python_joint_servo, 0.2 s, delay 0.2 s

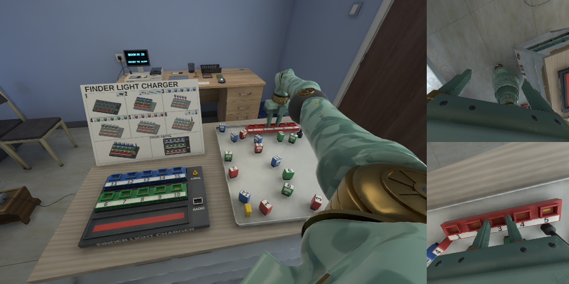R joints 95 60 -110 13 -97 99 -41, 436 -729 44, 2 1 -100, -60 -80 -2, 33. L joints -10 108 37 119 153 -118 98, 380 376 231, -1 0 -100, 34 -94 0, 110. Torso joints 283. Base. Head -44 39. Camera 151 -60 470, 56 -54 -62, -69 -72 0
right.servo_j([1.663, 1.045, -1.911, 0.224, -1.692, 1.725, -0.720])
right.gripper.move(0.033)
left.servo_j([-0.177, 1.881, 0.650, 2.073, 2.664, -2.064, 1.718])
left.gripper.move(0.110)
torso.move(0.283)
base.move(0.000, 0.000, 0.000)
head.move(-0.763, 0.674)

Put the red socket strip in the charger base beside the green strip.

right.servo_j([2.037, 1.148, -2.075, 0.475, -1.901, 1.901, -0.664])
right.gripper.move(0.001)
left.servo_j([-0.175, 1.883, 0.650, 2.074, 2.666, -2.065, 1.720])
